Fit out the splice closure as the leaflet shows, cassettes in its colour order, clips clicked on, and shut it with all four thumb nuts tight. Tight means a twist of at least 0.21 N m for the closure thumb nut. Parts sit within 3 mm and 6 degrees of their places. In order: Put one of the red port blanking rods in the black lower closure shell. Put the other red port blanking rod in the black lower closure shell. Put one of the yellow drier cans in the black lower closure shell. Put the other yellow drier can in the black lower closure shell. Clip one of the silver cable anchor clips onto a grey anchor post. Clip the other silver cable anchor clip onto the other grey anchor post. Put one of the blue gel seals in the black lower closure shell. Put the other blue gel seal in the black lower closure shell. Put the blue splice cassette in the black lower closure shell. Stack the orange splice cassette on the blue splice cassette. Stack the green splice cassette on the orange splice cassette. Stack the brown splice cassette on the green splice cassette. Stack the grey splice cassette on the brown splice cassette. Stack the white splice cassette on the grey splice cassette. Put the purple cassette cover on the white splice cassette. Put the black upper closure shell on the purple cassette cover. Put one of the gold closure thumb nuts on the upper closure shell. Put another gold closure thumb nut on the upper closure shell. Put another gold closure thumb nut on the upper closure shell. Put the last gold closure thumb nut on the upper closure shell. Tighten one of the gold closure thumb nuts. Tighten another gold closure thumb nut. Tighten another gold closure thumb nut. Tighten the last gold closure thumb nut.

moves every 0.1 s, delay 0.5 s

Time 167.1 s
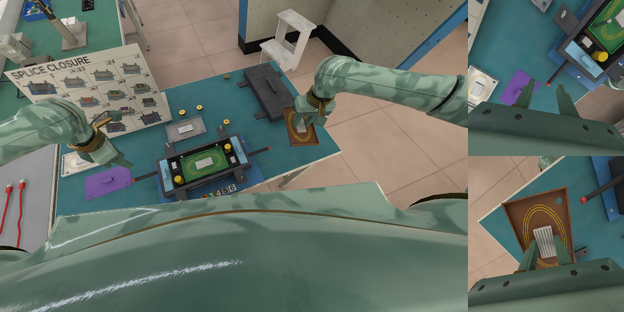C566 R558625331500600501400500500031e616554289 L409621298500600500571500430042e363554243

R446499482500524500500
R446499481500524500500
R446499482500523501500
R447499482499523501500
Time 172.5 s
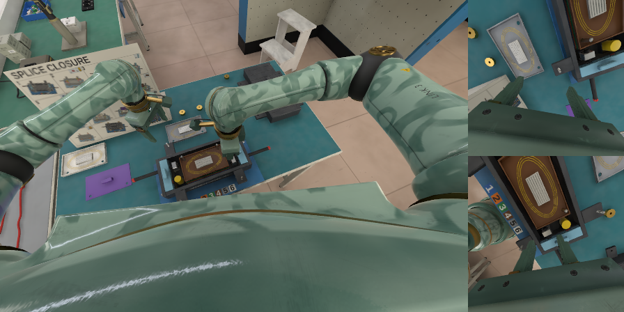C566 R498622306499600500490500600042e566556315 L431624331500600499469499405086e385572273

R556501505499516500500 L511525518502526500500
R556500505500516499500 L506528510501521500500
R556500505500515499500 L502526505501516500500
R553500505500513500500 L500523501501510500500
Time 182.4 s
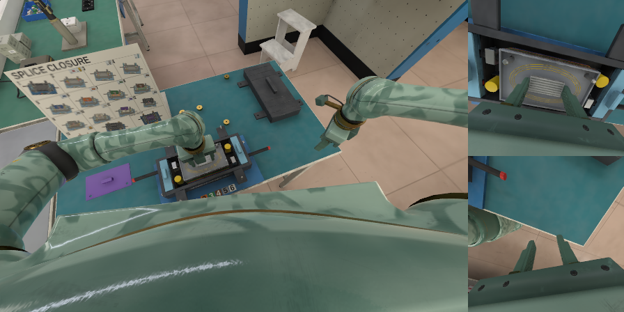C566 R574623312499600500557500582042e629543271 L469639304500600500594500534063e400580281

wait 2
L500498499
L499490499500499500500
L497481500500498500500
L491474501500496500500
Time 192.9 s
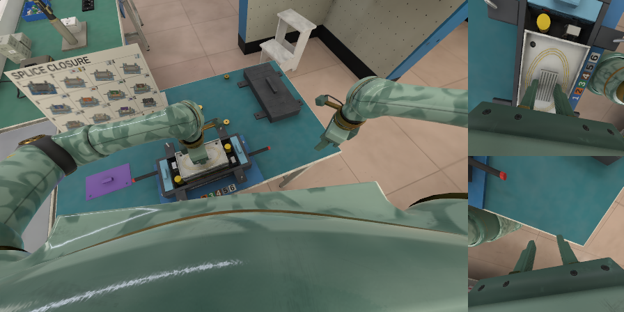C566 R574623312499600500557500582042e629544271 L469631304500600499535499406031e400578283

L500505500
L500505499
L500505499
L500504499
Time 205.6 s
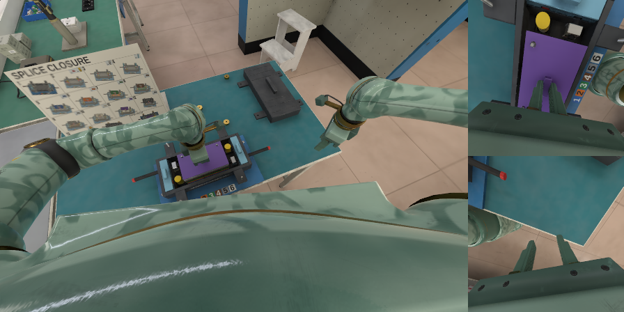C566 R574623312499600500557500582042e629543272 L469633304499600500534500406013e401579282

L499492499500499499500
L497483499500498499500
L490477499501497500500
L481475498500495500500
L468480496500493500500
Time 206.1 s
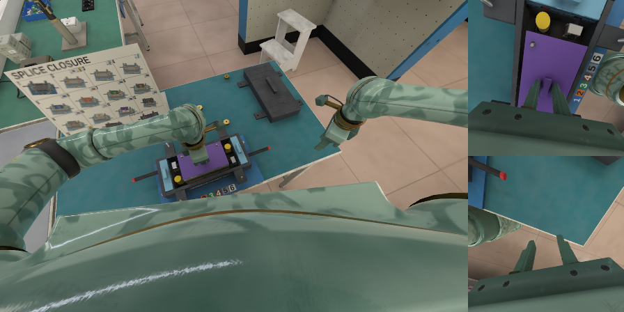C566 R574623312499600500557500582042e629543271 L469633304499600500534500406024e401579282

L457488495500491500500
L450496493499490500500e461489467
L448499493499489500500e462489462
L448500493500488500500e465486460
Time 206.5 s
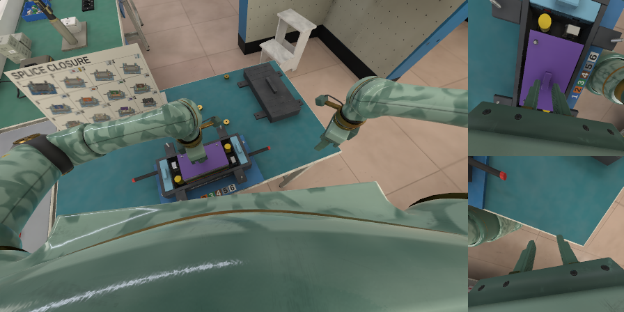C566 R574623312499600500557500582042e629543271 L468627304500600500537500407024e398576283

L448500494500488500500
L449500494500489500500
L453500494500491500500
L459500495500492500500
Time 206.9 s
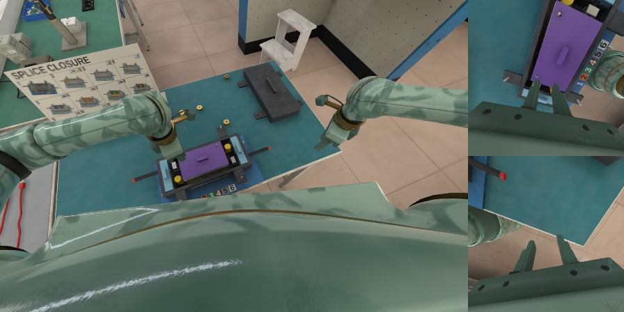C566 R574623312499600500557500582042e629543271 L451621302500600500548500412024e384569274

L464500496500493501500
L469500497500495501500
L473500497500497500500
L483500498500498500500
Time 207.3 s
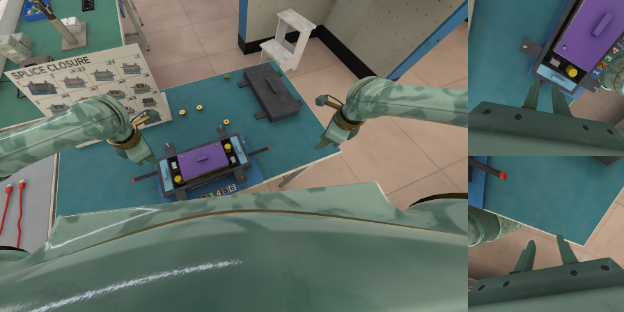C566 R574623312499600500557500582042e629543271 L429621299501600500562500422024e370562257

hold
hold
hold
hold
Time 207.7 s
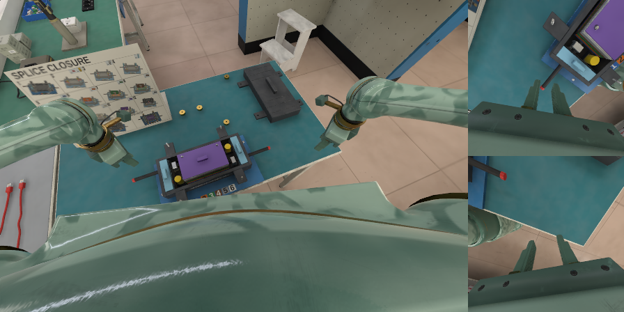C566 R574623312499600500557500582042e629543271 L413621298500600500570500428024e364554246

L500500499
B500499506
B500497518
B501494533
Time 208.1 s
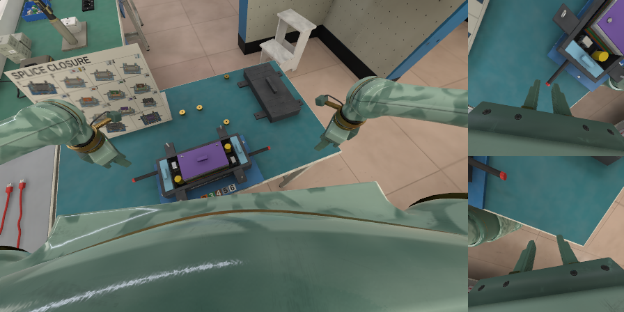C566 R574623312499600500557500582042e629543271 L409622297500600500571500430024e363552243

B501491546
B501489557
B501488566
B502487572
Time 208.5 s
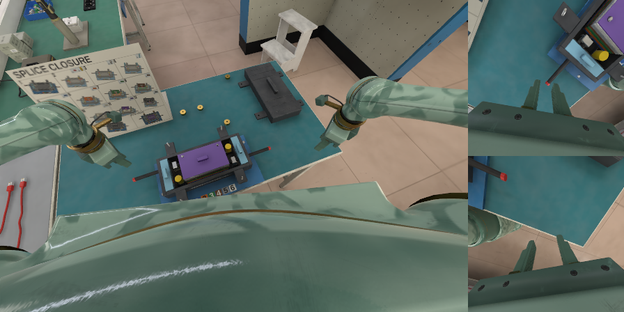C566 R574623312499600500557500582042e629543271 L409622297500600500571500430024e363552244

B502487574
B502487572
B502488567
B501489559
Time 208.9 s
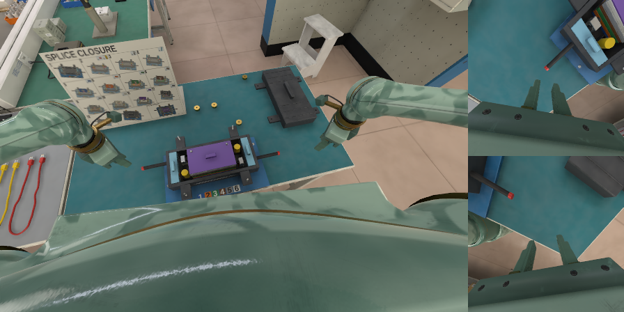C566 R574623312499600500557500582042e630543268 L409622297500600500571500430024e362552246

B501491548
B501494535
B500496520
hold
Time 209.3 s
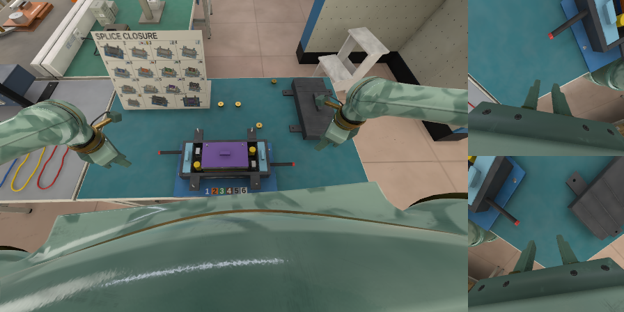C566 R574623312499600500557500582042e630544268 L409622297500600500571500430024e362552246

hold
hold
hold
R506500507500494500497
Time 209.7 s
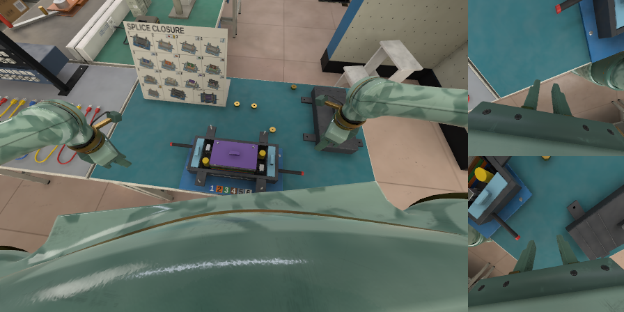C566 R574623312499600500557501582042e629543270 L409622297500600500571500430024e362552244

R514500515500486500500
R520501523500478500500
R523501527500473499500
R523501528501469499500
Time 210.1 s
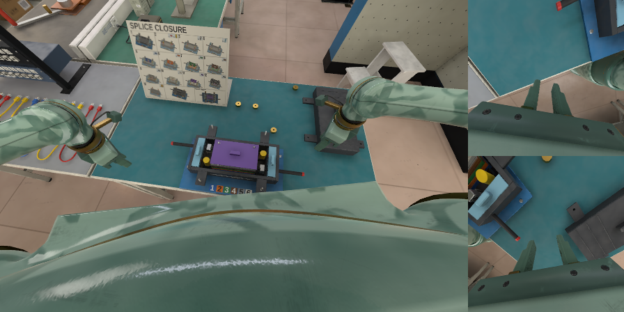C566 R574623312499600500557500582042e629543271 L409622297500600500571500430024e363552243

R523501526501467500500
R522501525501466500500
R522501525501465499500
R521501524501465499500
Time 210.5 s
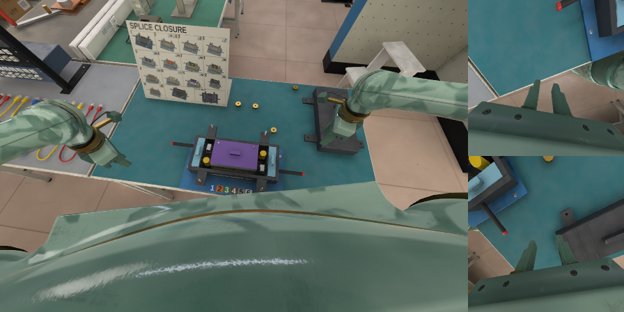C566 R579624318499600499540501591039e629543272 L409622297500600500571500430024e362552243

R520501523501466499500
R520500523501466499500
R520501524501466499500
R521501525501466499500e492502513
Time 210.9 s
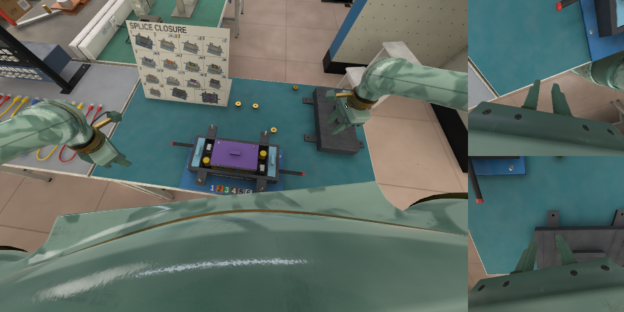C566 R590625331499600499488501599039e628544274 L409622297500600500571500430024e362552243

R522502525501466499500
R523503526501466500500
R523506526501467500500
R519511523501472499500
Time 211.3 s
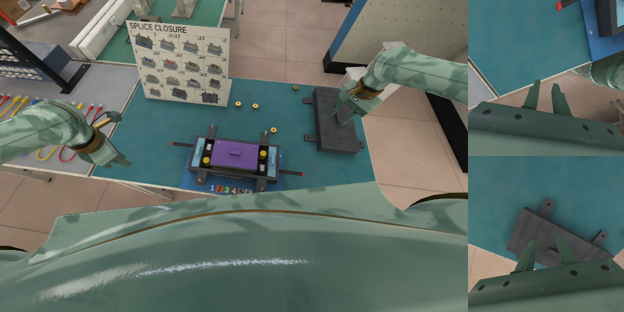C566 R599625341499600499441500581039e626546278 L409622297500600500571500430024e362552243

R515517517501478499500
R509518511501487499500
R505517505501493499500
R501510502
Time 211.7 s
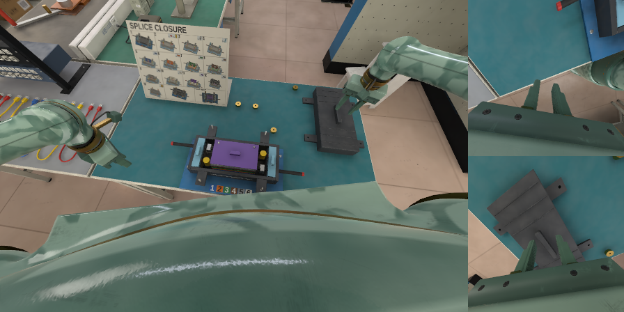C566 R609626352499600499410500543039e622548284 L409622297500600500571500430024e363552243

hold
hold
hold
hold
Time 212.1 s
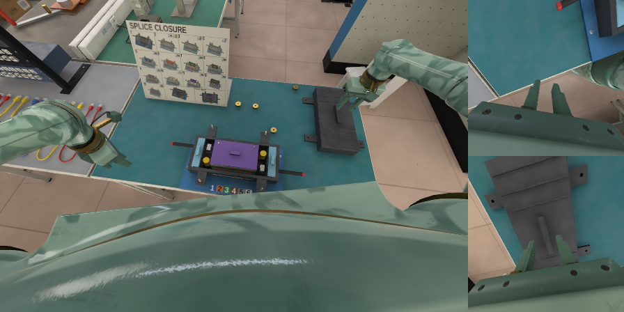C566 R614632358500600499402500517039e615553290 L409622297500600500571500430024e363552243

R501505500
R501510501
R500515502
R500517502
R500515501
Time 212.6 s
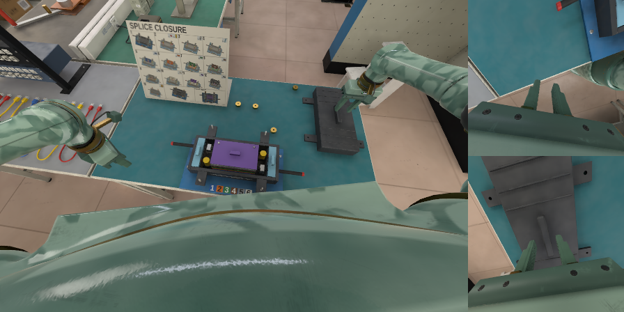C566 R615635358500600500401500515039e614554291 L409622297500600500571500430024e363552243

R500511500
R500507500
R500504500
hold
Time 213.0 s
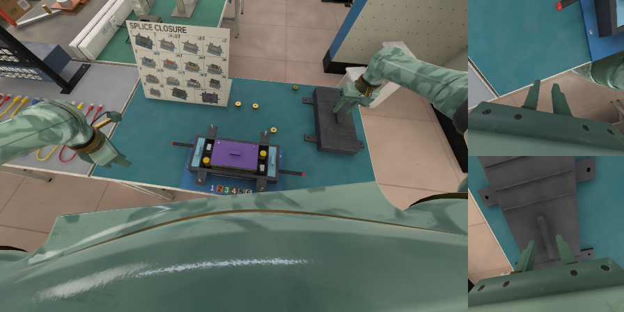C566 R615639359500600500401500515039e612556292 L409622297500600500571500430024e362552243

hold
R500499499500501500461
hold
hold
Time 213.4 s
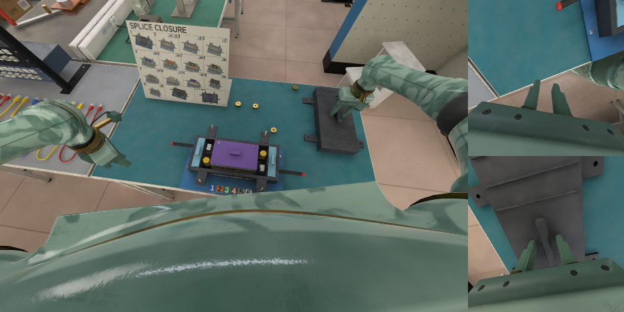C566 R615644359500600500401500515039e610559293 L409622297500600500571500430024e363552243

hold
hold
hold
R500489500
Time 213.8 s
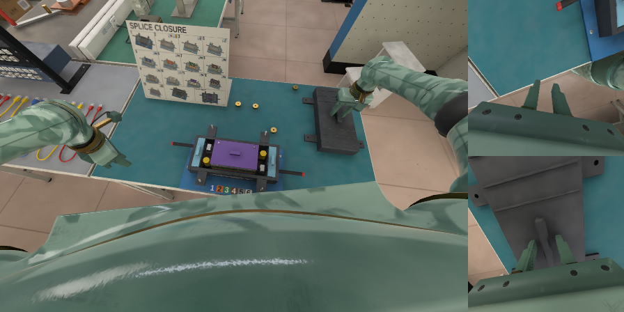C566 R615645359500600500401500516024e609560293 L409622297500600500571500430024e363552243

R500478500
R501466500e513480495
R500457499
R497450498501502501500
R492448496500504501500
R478456489500509500500
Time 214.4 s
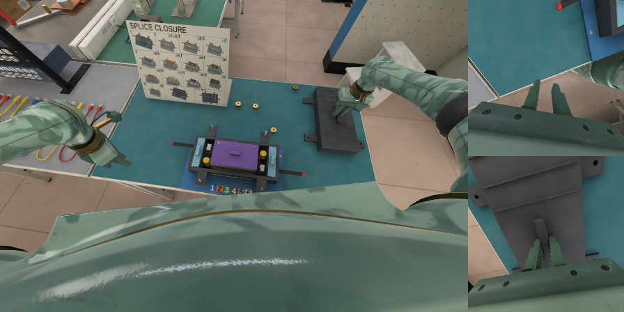C566 R615643359500600500401500516016e610559293 L409622297500600500571500430024e362552243

R463468482500513500500
R452483477500516501500
R449493476500517501500
R449498477499518501500e500496501
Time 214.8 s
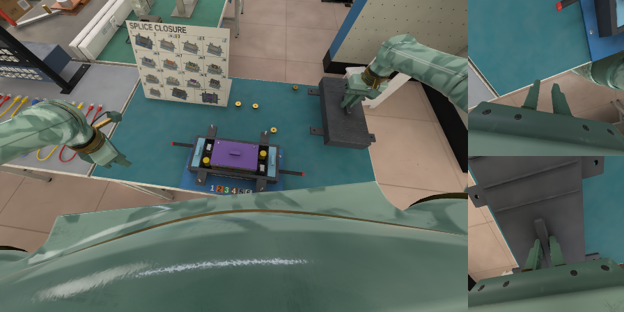C566 R615627359500600500401500517016e616550290 L409622297500600500571500430024e362552243

R451498477499518501500e498496504
R451498477499518501500e496497506
R453498477499518501500e494500508
R454498479500518502500e492500510
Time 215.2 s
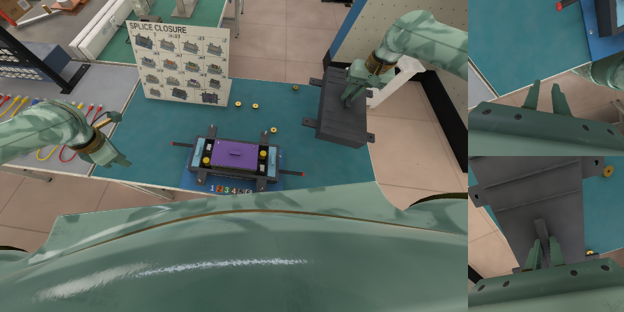C566 R601614352501600501406500535016e622544285 L409622297500600500571500430024e362552243

R455498479500518501500e490499513
R455498479499518501500e487499516
R456498479499518501500e485500517
R456498479499518501500e483500518
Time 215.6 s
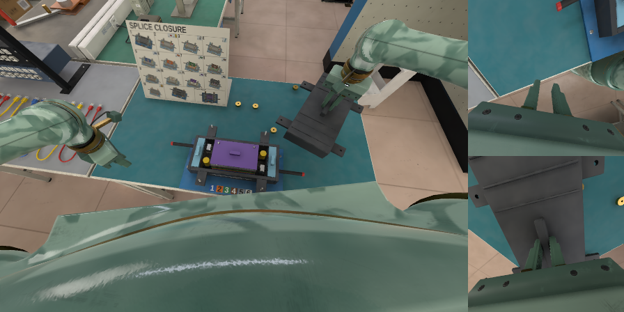C566 R581614343501600500420500560016e621543285 L409621297500600500571500430024e362552243

R457498479499518501500e479500520
R456498479500518501500e476501521
R455498478500518501500e471498523
R453498477499518501500e467498524
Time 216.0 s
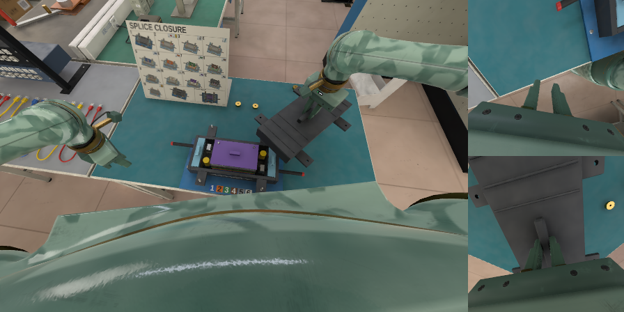C566 R562614335500600500440500580016e617543291 L409622297500600500571500430024e362552243

R452498477499518501500
R451498477500517501500
R452498477500516501500
R456498478499514501500
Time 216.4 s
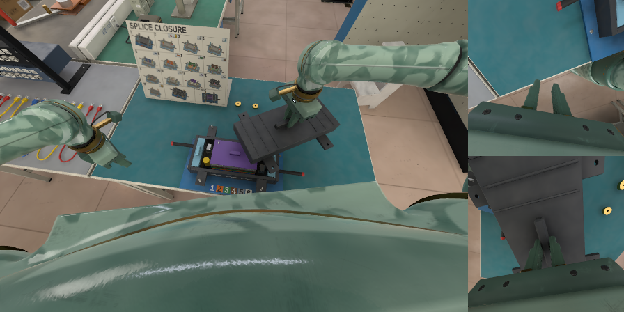C566 R543614326500600500465500594016e608543300 L409622297500600500571500430024e362552243

R461499481499511501500
R468502484500508501500
R474505487500507500500
R482509491500504500500
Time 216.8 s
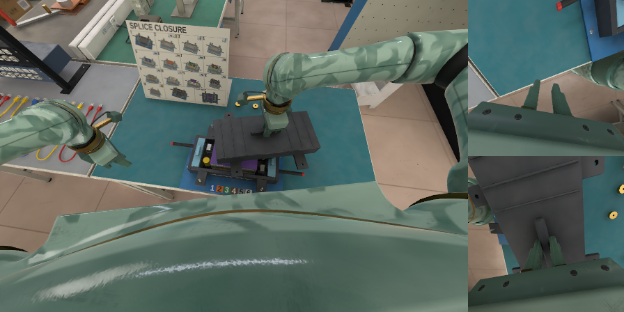C566 R523614317500600500492500600016e593543310 L409622297500600500571500430024e363552243

R489511494500502501500
R496507497
R500501499500500500500
hold
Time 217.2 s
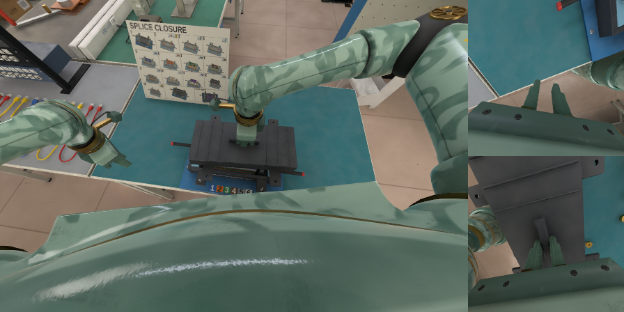C566 R506615309499600500510500599016e576542316 L409622297500600500571500430024e363552243

hold
hold
hold
R500499501
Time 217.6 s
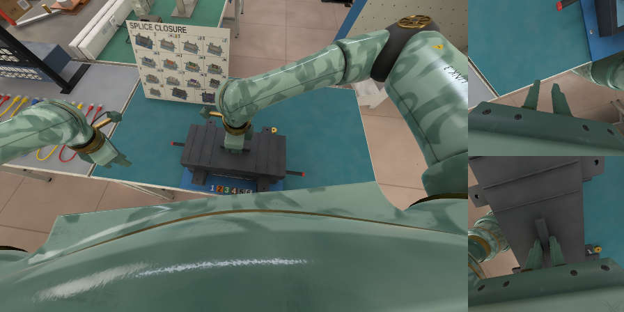C566 R500619307499600500515500599016e570545317 L409622297500600500571500430024e363552243

R500500503500500499500
R500500504
R500501504500501499500
R500502502
R500503500
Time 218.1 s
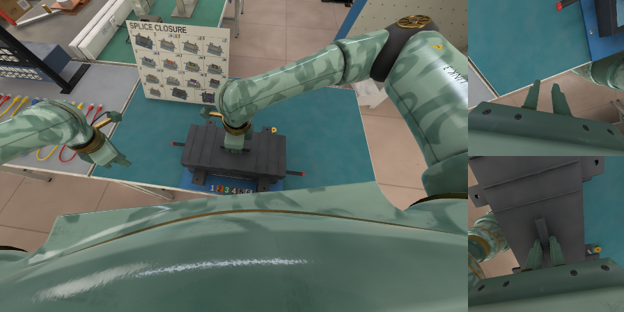C566 R500619307499600500515500599016e570545317 L409622297500600500571500430024e363552243

R500504499
R500504499
R500504499
R500503500
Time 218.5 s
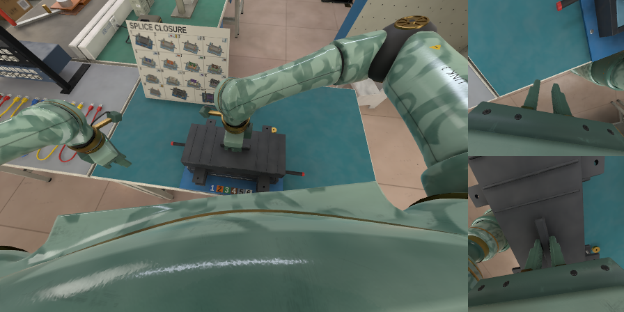C566 R500620308501600500515500599016e569546317 L409622297500600500571500430024e363552243

R500503500
R500503500
R501504499
R501504499
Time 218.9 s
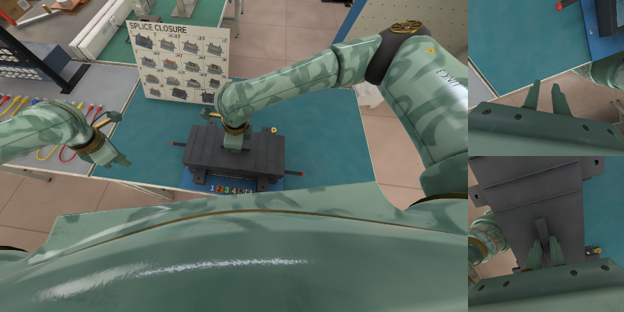C566 R500622309501600500515500599016e569547317 L409622297500600500571500430024e363552243

R500504499
R500504499
R500503500
R500503500
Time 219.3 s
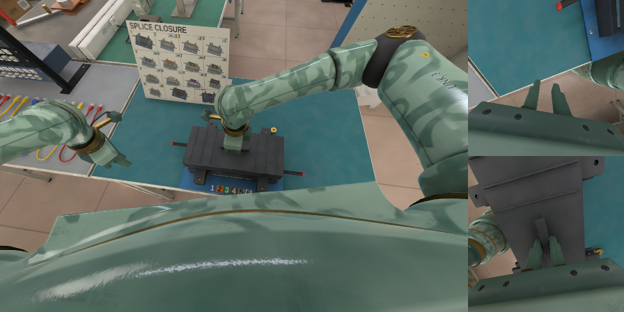C566 R500624309501600500515500599016e569549317 L409622297500600500571500430024e363552243

R500504500
R500504499
R500503499
R500503499
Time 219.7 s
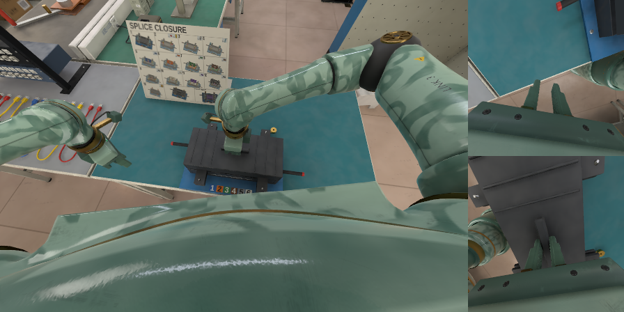C566 R500627308501600500515500599016e568551316 L409622297500600500571500430024e363552243

R500498500500500500500
hold
hold
hold
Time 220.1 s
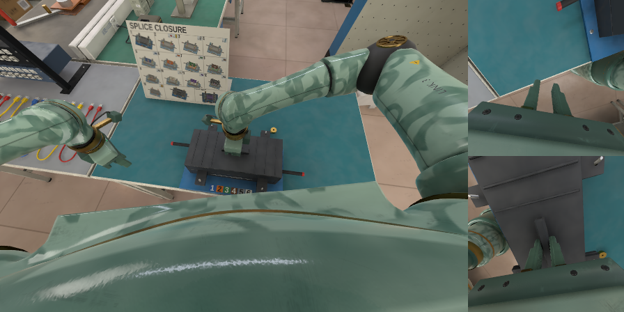C566 R500629309501600499515501599016e568552316 L409622297500600500571500430024e363552243

hold
R500498499
R500500499500500501511 L500498500
L500491499
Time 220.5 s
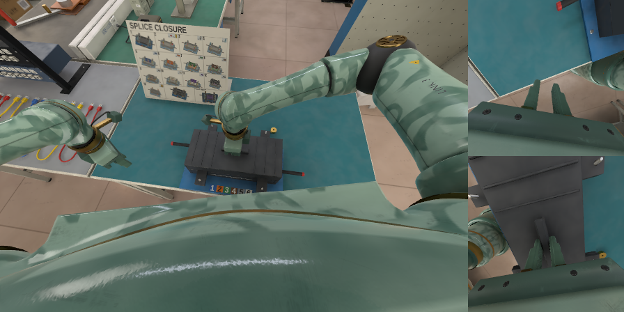C566 R500629309501600499515500599016e568552316 L409622297500600500571500430024e363552243

R501498500 L500483499
R501490500501500500500 L500478499
R503481502501501500500 L500479500
R509475507500502500500 L500487500
R517473513500503500500 L500495500
R526480522500505500500
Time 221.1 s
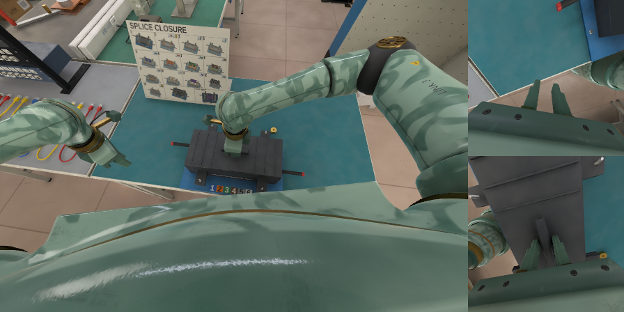C566 R500629309501600499515501599027e568552316 L409620297500600500571500430024e362552243

R534489529500506500522
R540496534500507500500
R542498535500507500500
R542499536500508500500
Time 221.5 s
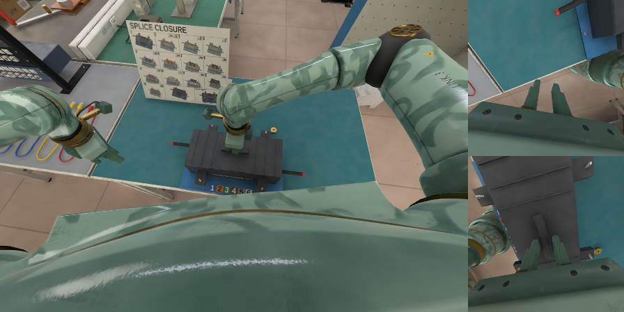C566 R502622310500600500517500599027e571547317 L409612297500600501571500430024e362549243

R541500536500508500500
R539501534501508500500
R537503531501507500500
R531510527500506500500
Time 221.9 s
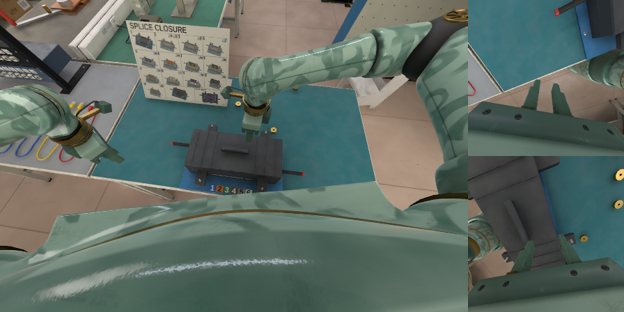C566 R513617319500600500523500597048e585542314 L409612297500600500571500430024e362549243

R524517521500504500500
R516523514501503500500
R509525507501503500500
R503522503
